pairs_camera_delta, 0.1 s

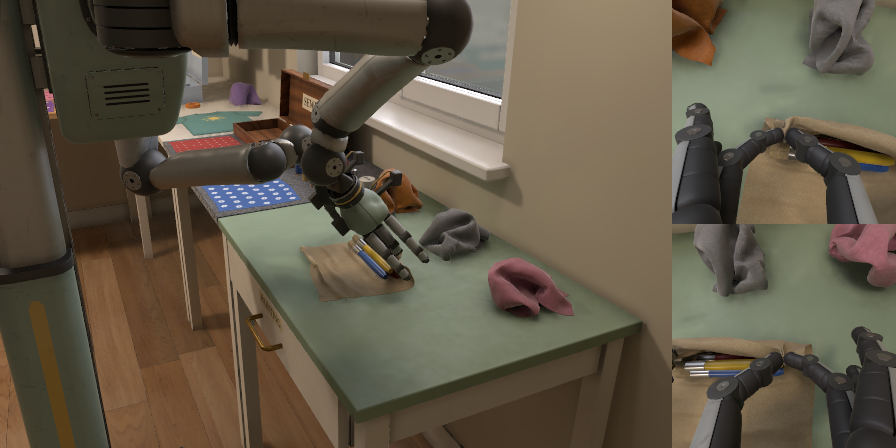R 107 44 1160, 55 63 55, 41 38 -83, 0, tips 0 -10 143, 23 78 145, 0 8 144, -23 78 145. L 55 -2 1308, 55 65 53, 44 31 -84, 0, tips 0 10 144, 23 -85 143, 0 -7 145, -23 -77 145. Base. Camera 1327, -1 -92 -39

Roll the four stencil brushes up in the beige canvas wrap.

R: position x=-8 y=+6 z=-1 rotation rx=+0.8 ry=+0.8 rz=-2.2 thumb thumb_x=+0 thumb_y=+3 thumb_z=-1 index index_x=+0 index_y=+0 index_z=+0 middle middle_x=+0 middle_y=-4 middle_z=-1 ring ring_x=+0 ring_y=+1 ring_z=+0 | L: position x=-7 y=+4 z=-2 rotation rx=+1.3 ry=+1.2 rz=-1.9 thumb thumb_x=+0 thumb_y=-5 thumb_z=-2 index index_x=+0 index_y=-4 index_z=-3 middle middle_x=+0 middle_y=+6 middle_z=-2 ring ring_x=+0 ring_y=+0 ring_z=+0 | base forward=+0 left=+0 turn_left=+0.0
